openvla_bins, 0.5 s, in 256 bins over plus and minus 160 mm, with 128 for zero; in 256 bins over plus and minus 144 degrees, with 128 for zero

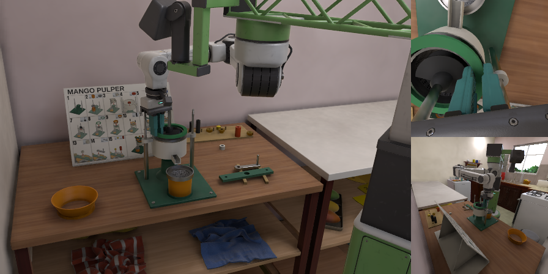R -165 -20 1306, -3 92 39, -75 24 -61, 14. Base. Camera 703, 4 -92 -40

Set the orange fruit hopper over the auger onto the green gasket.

126 116 120 128 128 128 77 128 128 128
